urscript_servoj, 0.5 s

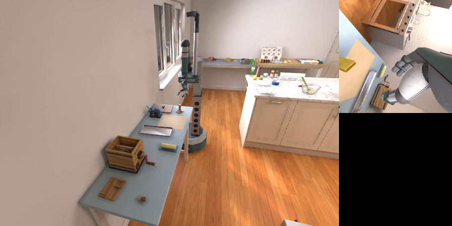R joints -92 34 138 -58 -70, 67 511 205, 54 67 -51, -78 63 0, 51, tips 15 14 125, 21 79 126, 4 79 125. Torso joints 808. Base. Camera -144 2059 908, 19 -84 -51, -98 -19 -4
servoj([-1.6106, 0.5936, 2.4076, -1.0084, -1.2283])
rq_move(120)
set_thumb([0.015, 0.014, 0.125])
set_index([0.021, 0.079, 0.126])
set_middle([0.004, 0.079, 0.125])
set_torso([0.808])
set_base([0.000, 0.000, 0.0000])

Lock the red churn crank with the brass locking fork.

servoj([-1.6222, 0.8625, 2.3382, -1.2149, -1.2410])
set_thumb([0.015, 0.014, 0.124])
set_index([0.021, 0.080, 0.125])
set_base([0.000, 0.000, -0.0002])
